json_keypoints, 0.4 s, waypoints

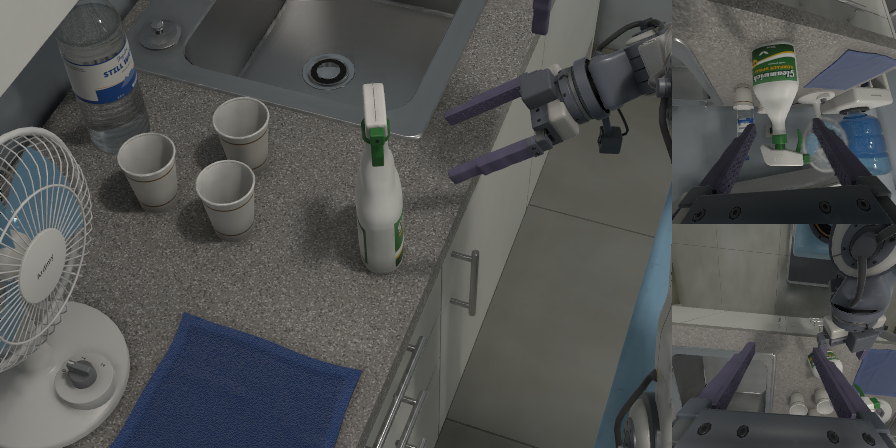R 543 -276 1227, 0 0 -100, 0 100 0, 80. L 602 -130 1114, 81 31 -50, -36 93 0, 80. Camera 346 711 2072, 28 -56 -78, -92 -38 -6
{"right": {"points": [542.7, -276.5, 1347.0, 542.7, -326.5, 1227.0, 542.7, -226.5, 1227.0]}, "left": {"points": [504.8, -167.1, 1173.9, 583.7, -83.1, 1113.9, 619.6, -176.0, 1113.8]}}

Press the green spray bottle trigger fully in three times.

{"done": true}
